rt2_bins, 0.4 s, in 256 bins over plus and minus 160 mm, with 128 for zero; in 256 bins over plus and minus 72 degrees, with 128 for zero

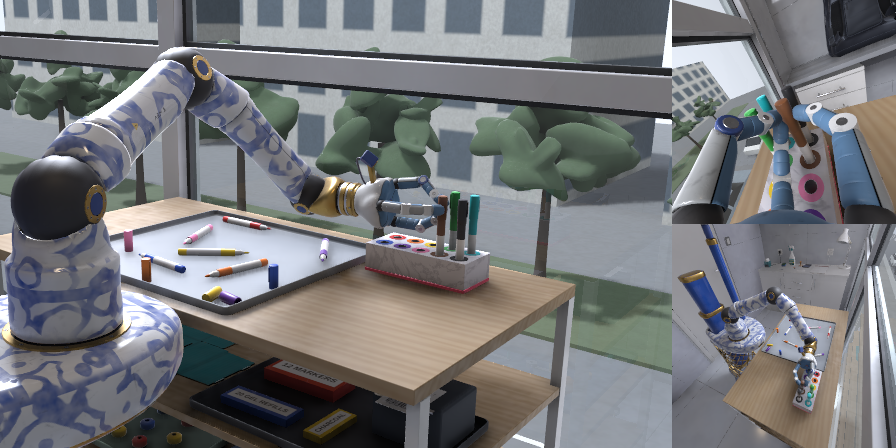R 659 -131 908, 30 -95 2, -56 -20 -81, 9, tips 0 -11 144, 18 9 146, -6 -1 142. Base. Camera -383 -937 1222, 68 69 -25, 71 -70 2

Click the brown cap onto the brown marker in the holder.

0 125 136 132 128 128 128 229 128 123 129 134 133 129 122 130 128 128 128 128
